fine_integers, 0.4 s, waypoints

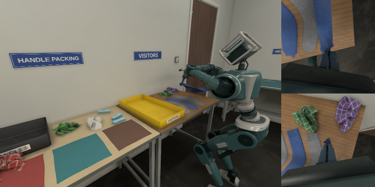R 618 -144 934, 29 13 -95, 42 -91 0, 4. L 306 -142 931, -1 -1 -100, -47 -88 1, 4. Base. Camera -257 1186 1287, 75 -59 -30, -62 -78 -2
61751,-14382,93399,-29628,-6530,-4807,405,30623,-14235,93119,30359,-7633,-89,437,0,0,0

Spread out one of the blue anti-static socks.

61683,-10161,95651,-29412,-6483,-5383,116,30711,-10094,95359,30451,-7660,18,607,-1,-1,0
